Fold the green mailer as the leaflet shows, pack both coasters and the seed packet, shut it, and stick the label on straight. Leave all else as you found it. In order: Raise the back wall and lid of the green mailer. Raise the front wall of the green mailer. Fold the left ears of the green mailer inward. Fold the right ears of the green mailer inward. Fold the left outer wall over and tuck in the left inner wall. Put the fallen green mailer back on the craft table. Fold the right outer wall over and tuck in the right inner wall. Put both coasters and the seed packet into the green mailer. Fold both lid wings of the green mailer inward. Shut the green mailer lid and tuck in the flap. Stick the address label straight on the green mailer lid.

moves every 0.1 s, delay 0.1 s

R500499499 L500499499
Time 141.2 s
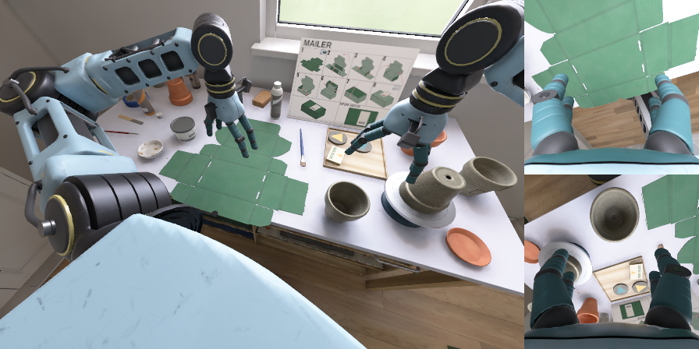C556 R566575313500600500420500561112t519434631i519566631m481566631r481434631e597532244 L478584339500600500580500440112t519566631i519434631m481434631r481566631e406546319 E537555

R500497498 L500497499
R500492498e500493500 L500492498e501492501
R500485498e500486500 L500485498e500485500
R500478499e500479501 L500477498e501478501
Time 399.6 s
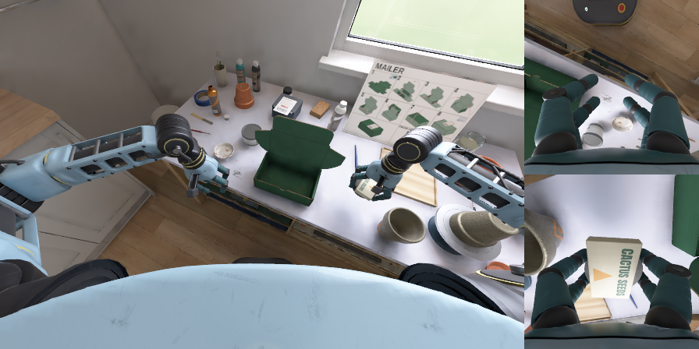C560 R585632314500600500421500561058t519465631i519540631m481542631r481463631e622570248 L462622311514599500401514501035t518525631i519474631m481475631r481526631e386567277 E501560

R492499512500494500500 B504510475
R491499512500494500500 B504511476
R491499512501495500500 B504511476
R490498511501495500500 B504510476
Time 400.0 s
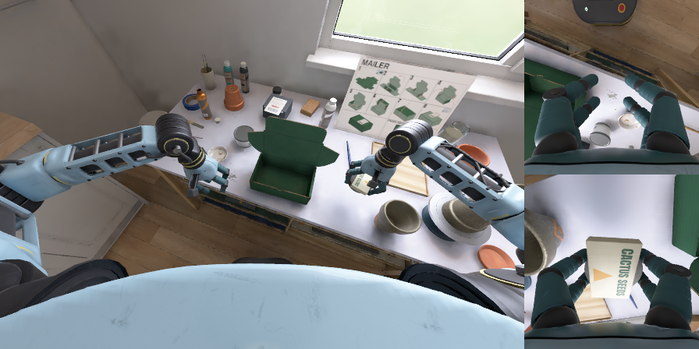C560 R582632319500600500416500555058t519465631i519540631m481542631r481463631e619576252 L462622311514599500401514501035t518525631i519474631m481475631r481526631e386567277 E501560

R491498510501494500500 B504510476
R492499511500494500500 B504510476
R492499511500494499500 B504510476
R490499510500495500500 B503509477
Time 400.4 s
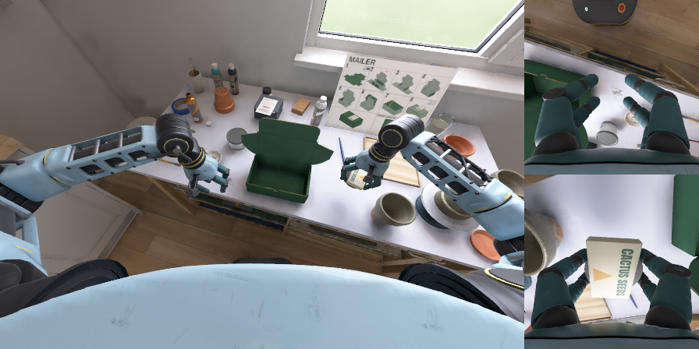C560 R579632323500600499413500549058t519465631i519540631m481542631r481463631e616580256 L462622311514599500401514501035t518525631i519474631m481475631r481526631e386567277 E501560

R490498509501495500500 B503509477
R491498509501495500500 B504509478
R491499509501494500500 B504509478
R491499509500495500500 B503509479
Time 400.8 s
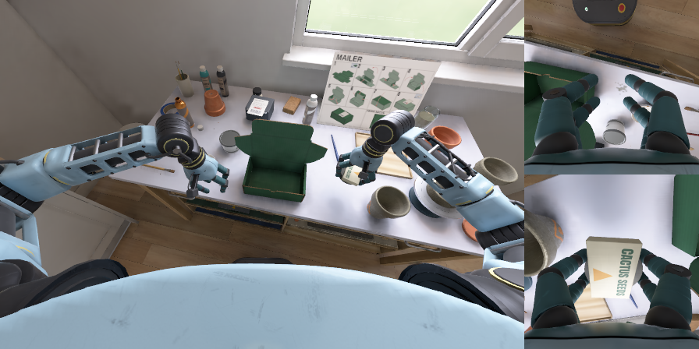C560 R576632327500600500410500543058t519465631i519540631m481542631r481463631e613582260 L462622311514599500401514501035t518525631i519474631m481475631r481526631e386567277 E501560

R491499508500495500500 B503509480
R491498507501495500500 B503508481
R491498507501495500500 B503508481
R492498507501496500500 B503508482
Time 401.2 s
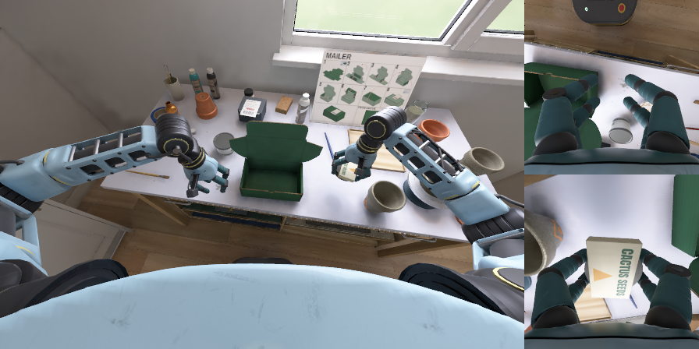C560 R573632330500600500407500537058t519465631i519540631m481542631r481463631e611584264 L462622311514599500401514501035t518525631i519474631m481475631r481526631e386567277 E501560

R492499506500496500500 B503507483
R492499506500496500500 B503506483
R493498505500496500500 B502506484
R494499505500497500500 B502506486
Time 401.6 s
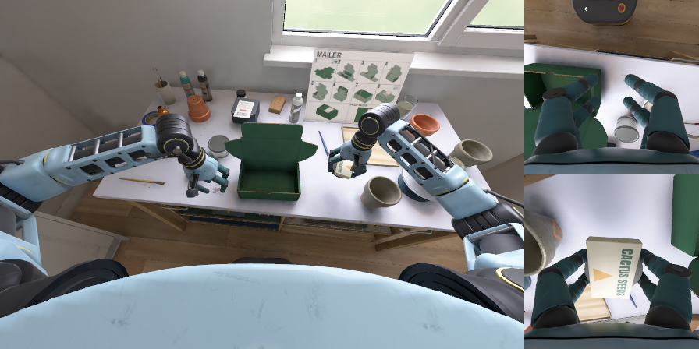C560 R570632333500600500405500532058t519465631i519540631m481542631r481463631e608585267 L462622311514599500401514501035t518525631i519474631m481475631r481526631e386567277 E501560

R493498504501497500500 B502506487
R493498504501497500500 B502506487
R494499504500497500500 B502505488
R495499503500497500500 B502504490
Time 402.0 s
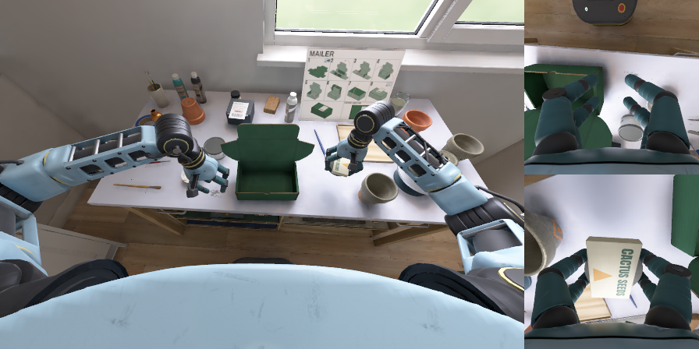C560 R568632335500600500404500528058t519465631i519540631m481542631r481463631e606585269 L462622311514599500401514501035t518525631i519474631m481475631r481526631e386567277 E501560

R496499503 B502504491
R497498502500498500500 B501504491
R496498501500498500500 B501503492
R496498500 B501502494
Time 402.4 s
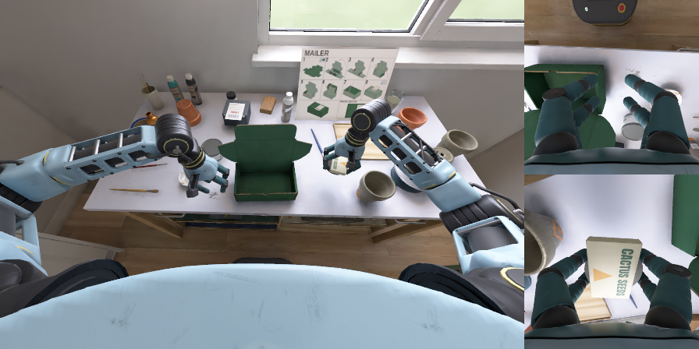C560 R567632336500600500403500526058t519465631i519540631m481542631r481463631e605586270 L462622311514599500401514501035t518525631i519474631m481475631r481526631e386567277 E501560

R497499501 B501502496
R498499501500499500500 B500502497
B500501497
hold
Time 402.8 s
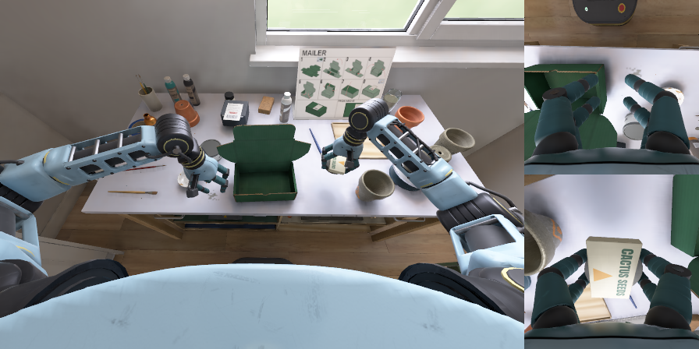C560 R566632336500600499403500524058t519465631i519540631m481542631r481463631e604586271 L462622311514599500401514501035t518525631i519474631m481475631r481526631e386567277 E501560

R500499499
hold
hold
hold
R496498485500490500500 L498497502501506499500
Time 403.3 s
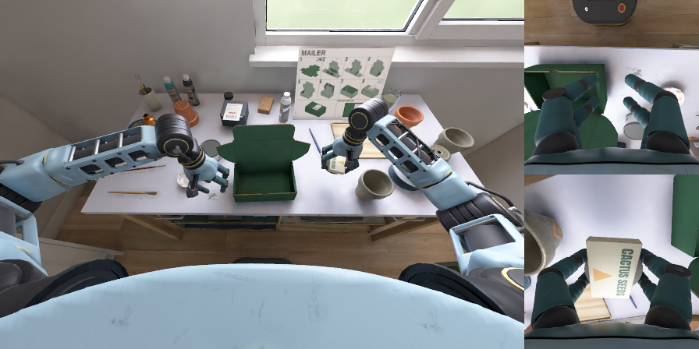C560 R566632337500600499403500524058t519465631i519540631m481542631r481463631e604586271 L462622311514599500401514501035t518525631i519474631m481475631r481526631e386567277 E501560

R490499472501481500500 L496495506503511498500
R475499471501480500500 L495494508504515498500
R460499480500486500500 L495494508504516498500
R448499490499492500500 L494494509504516498500
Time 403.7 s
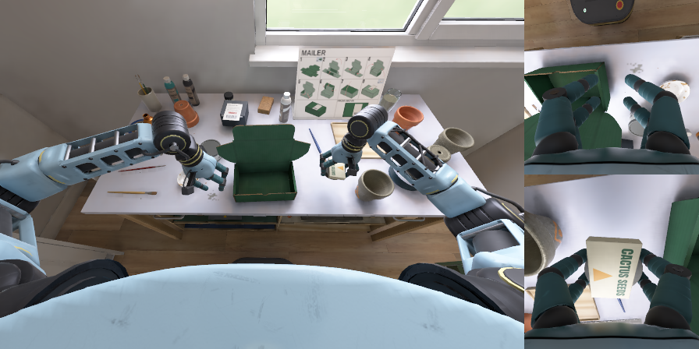C560 R560632329500600501400500506058t519465631i519540631m481542631r481463631e605587269 L461621314516599501402515515035t518525631i519474631m481475631r481526631e385566276 E501560

R443499496499495500500 L494494510503516498500
R441499498500496500500 L494494510504516498500
R442499497500497501500 L495494509504516498500
R442498496500497501500e464505524 L496493508504516498500
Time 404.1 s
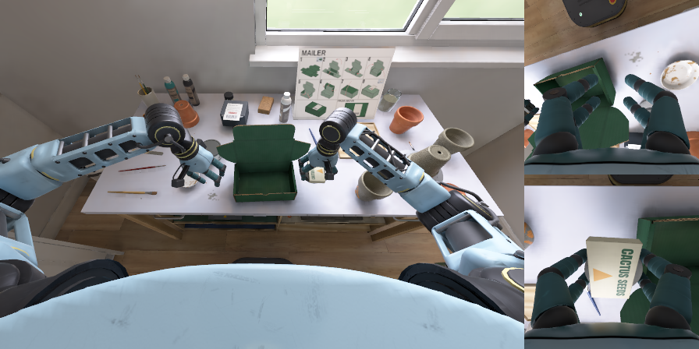C560 R540632328501600500400501499058t519465631i519540631m481542631r481463631e593591277 L459619317519598501408517536035t518525631i519474631m481475631r481526631e384565275 E501560

R442498497501497501500e464499525 L496493508504516498500
R442499497e461498524 L495493509504516498500
R443501498 L495494509504516498500
R443502497500499501500 L495494509503515498500
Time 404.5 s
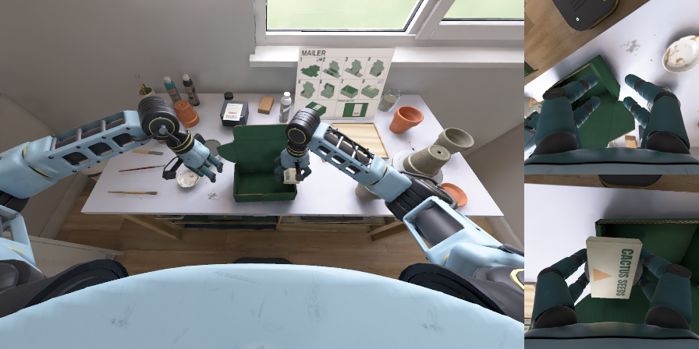C560 R519632327501600500400501496058t519465631i519540631m481542631r481463631e579592286 L457616321522598502418517554035t518525631i519474631m481475631r481526631e384564274 E501560

R446502497 L496494508503514498500
R463501497 L498496505502510499500
R483499498
L501499499501501500500
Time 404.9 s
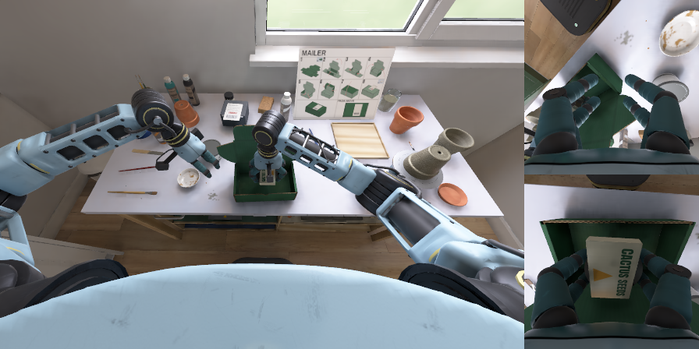C560 R502633326501600500400501495058t519465631i519540631m481542631r481463631e567592289 L456615324524597501428517567035t518525631i519474631m481475631r481526631e385563275 E501560

hold
L501499499
hold
hold
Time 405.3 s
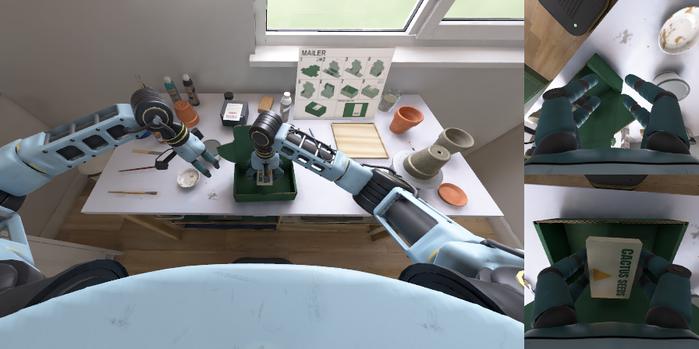C560 R501633326500600500400500495058t519465631i519540631m481542631r481463631e567592289 L456615324524597502428517567035t518525631i519474631m481475631r481526631e384563274 E501560

hold
R502499499
hold
hold
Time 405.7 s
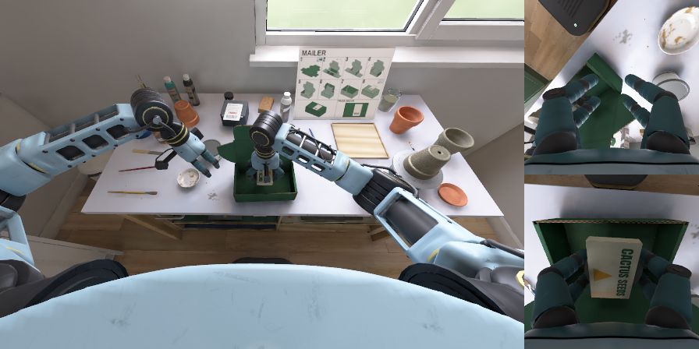C560 R502633326500600500400500495058t519465631i519540631m481542631r481463631e567592289 L456615324524597502428517567035t518525631i519474631m481475631r481526631e384563274 E501560

R501499499
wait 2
R501512500
R501525501
R501534501500501500500
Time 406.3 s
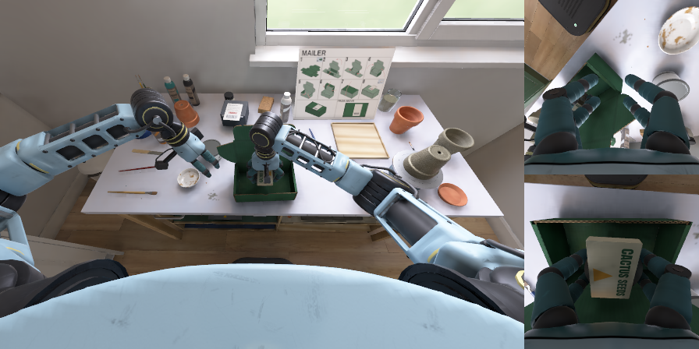C560 R502638327500600500400500495058t519465631i519540631m481542631r481463631e567593288 L456615324524597502428517567035t518525631i519474631m481475631r481526631e384563274 E501560

R500534502
R500535502
R501533502
R501526501
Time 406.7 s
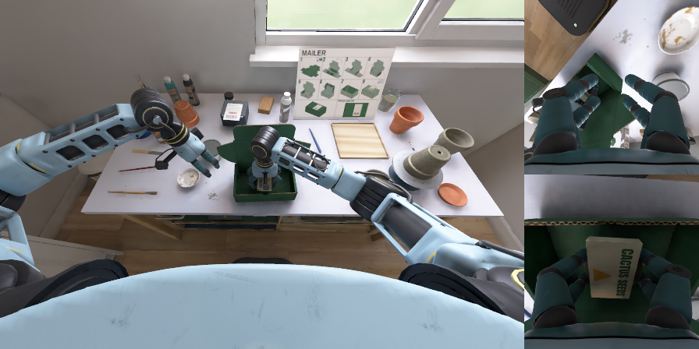C560 R502651328500600499400500496058t519465631i519540631m481542631r481463631e566596286 L456615324524597502428517567035t518525631i519474631m481475631r481526631e384563274 E501560

R501517499
R501511499
R501509499t500505500i501490500m500490499r501511499
R501506499t500502500i500497500m500497500r500504500
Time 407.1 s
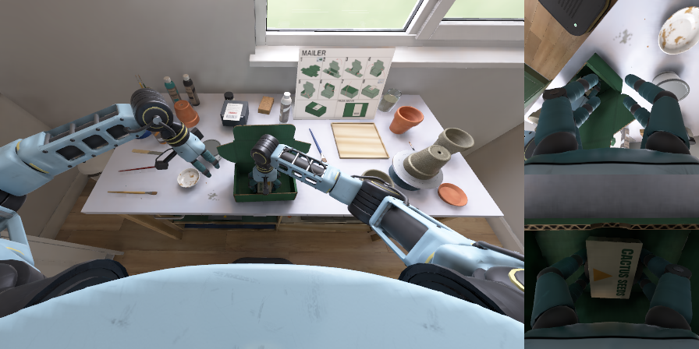C560 R502657328500600500400500496059t519465631i519540631m481542631r481463631e565597285 L456615324524597502428517567035t518525631i519474631m481475631r481526631e384563274 E501560

Rt500499500i500501500m500501500r500499500
R500500499t500497500i500503500m500503500r500497500
Rt500495500i500505500m500505500r500495500
Rt500485500i500511500m500512500r500488500
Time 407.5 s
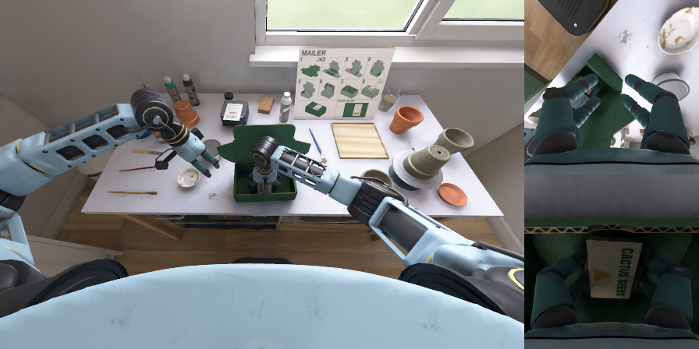C560 R502657328500600500400500496064t519462631i519543631m481545631r481460631e565597285 L456615324524597502428517567035t518525631i519474631m481475631r481526631e384563275 E501560

Rt500484500i500507500m500508500r500487500
Rt499486499i500504500m500502500
Rt499497500m500497500r500497500
Rt500503500i500499500r500501500
